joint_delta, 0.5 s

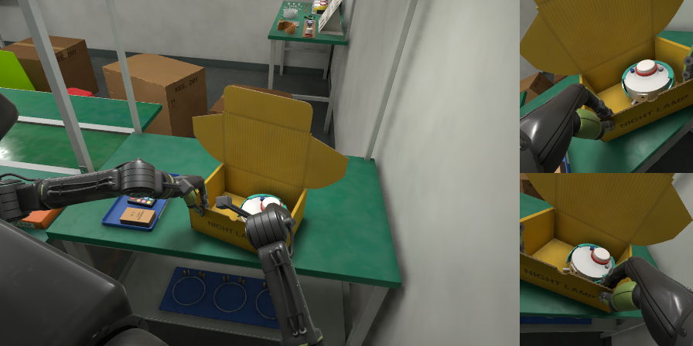R joints 27 22 -35 113 15 -78 49, 510 -86 99, 13 25 -96, 99 -3 13, 0, tips 15 42 124, 24 57 126, 6 58 126, -10 43 56, -22 41 51. L joints 44 37 -59 114 22 -72 72, 509 90 101, 13 -26 -96, -99 -5 -12, 0, tips 15 -38 125, 24 -51 126, 6 -52 124, -10 -42 56, -22 -41 51. Torso joints 443. Base. Camera 2 -298 716, 72 33 -62, 44 -90 4

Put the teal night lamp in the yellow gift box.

R501500500499501500499526t500484501i500511500m500510500r500498506l500498505 L500500499500499502500500t503479492i498507497m500503498r500500500l501501501 B500500500
